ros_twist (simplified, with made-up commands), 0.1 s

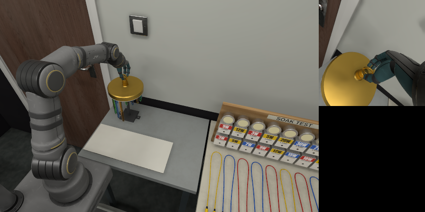R 564 5 283, 0 0 -100, 100 -5 0, 21, tips 13 22 104, 20 56 105, 5 57 105. Base. Camera -151 -391 847, 69 21 -69, 30 -95 1

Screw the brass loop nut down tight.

twist: {linear: {x: 0.000, y: 0.000, z: 0.000}, angular: {x: 0.00, y: 0.00, z: 0.00}}
gripper: {position: 0.011}
thumb: {thumb_x: 0.000, thumb_y: 0.000, thumb_z: 0.000}
index: {index_x: 0.000, index_y: 0.000, index_z: 0.000}
middle: {middle_x: 0.000, middle_y: 0.000, middle_z: 0.000}
cmd_vel: {linear: {x: 0.000, y: 0.000}, angular: {z: 0.00}}
